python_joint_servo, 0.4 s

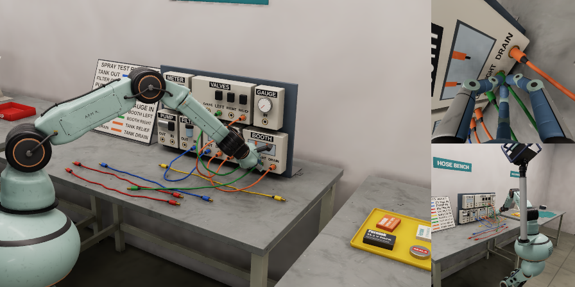R joints 35 54 73 -80 -30 -118, 680 -360 66, 81 -1 -58, -58 2 -81, 8, tips 0 -9 145, 10 8 147, -12 9 147. Torso joints 256. Base. Camera -787 -1092 748, 79 50 -35, 53 -84 1
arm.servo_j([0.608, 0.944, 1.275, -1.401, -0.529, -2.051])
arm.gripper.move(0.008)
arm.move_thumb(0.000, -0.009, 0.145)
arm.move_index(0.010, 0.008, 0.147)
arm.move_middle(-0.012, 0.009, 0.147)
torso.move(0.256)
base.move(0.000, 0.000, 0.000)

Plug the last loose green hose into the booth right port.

arm.servo_j([0.604, 0.954, 1.261, -1.389, -0.530, -2.061])
arm.gripper.move(0.000)
arm.move_thumb(0.000, -0.006, 0.144)
arm.move_index(0.002, 0.001, 0.142)
arm.move_middle(-0.004, 0.002, 0.143)
